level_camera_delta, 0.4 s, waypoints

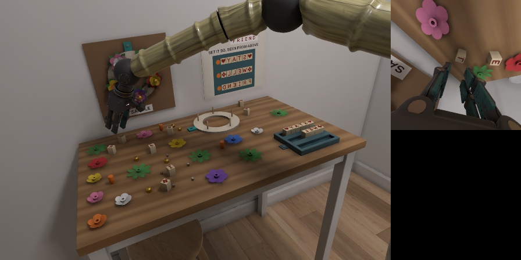R -332 379 822, -44 87 23, -47 0 -88, 31. Base. Camera 1235, -4 46 89, 100 9 0

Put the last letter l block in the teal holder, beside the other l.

R502530499500501500500 B500500500
